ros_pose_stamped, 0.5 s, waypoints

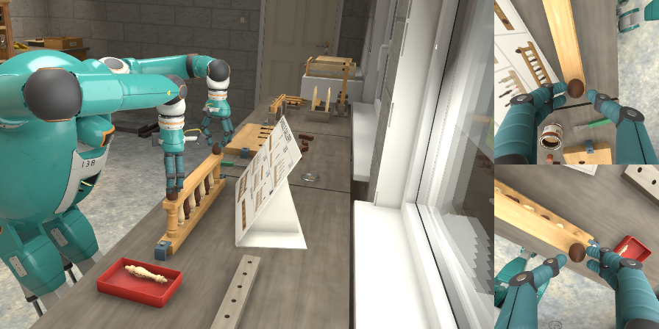R 433 -130 176, 0 0 -100, 54 -84 0, 29, tips 0 -24 145, 12 22 146, -12 23 146. L 436 250 175, 0 0 -100, -96 27 0, 29, tips 0 24 145, 12 -22 146, -12 -23 146. Base. Camera 807 -1041 594, -19 92 -35, 97 22 6
right_pose: {position: {x: 0.4329, y: -0.1297, z: 0.1755}, orientation: {x: -0.960, y: -0.279, z: -0.001, w: 0.002}}
right_gripper: {position: 0.0287}
right_thumb: {thumb_x: 0.0000, thumb_y: -0.0235, thumb_z: 0.1451}
right_index: {index_x: 0.0115, index_y: 0.0217, index_z: 0.1459}
right_middle: {middle_x: -0.0115, middle_y: 0.0228, middle_z: 0.1462}
left_pose: {position: {x: 0.4356, y: 0.2500, z: 0.1746}, orientation: {x: -0.605, y: 0.796, z: -0.001, w: 0.002}}
left_gripper: {position: 0.0292}
left_thumb: {thumb_x: 0.0000, thumb_y: 0.0236, thumb_z: 0.1452}
left_index: {index_x: 0.0115, index_y: -0.0218, index_z: 0.1457}
left_middle: {middle_x: -0.0115, middle_y: -0.0235, middle_z: 0.1458}
base: {forward: 0.0000, left: 0.0000, turn_left: 0.000}

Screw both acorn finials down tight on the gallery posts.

right_pose: {position: {x: 0.3892, y: -0.1289, z: 0.2483}, orientation: {x: -0.960, y: -0.279, z: 0.000, w: 0.002}}
right_gripper: {position: 0.0702}
right_thumb: {thumb_x: 0.0000, thumb_y: -0.0435, thumb_z: 0.1451}
right_index: {index_x: 0.0115, index_y: 0.0427, index_z: 0.1459}
right_middle: {middle_x: -0.0115, middle_y: 0.0428, middle_z: 0.1462}
left_pose: {position: {x: 0.3913, y: 0.2495, z: 0.2469}, orientation: {x: -0.605, y: 0.796, z: 0.000, w: 0.001}}
left_gripper: {position: 0.0692}
left_thumb: {thumb_x: 0.0000, thumb_y: 0.0436, thumb_z: 0.1452}
left_index: {index_x: 0.0115, index_y: -0.0428, index_z: 0.1467}
left_middle: {middle_x: -0.0115, middle_y: -0.0435, middle_z: 0.1468}
base: {forward: -0.0001, left: 0.0001, turn_left: 0.000}
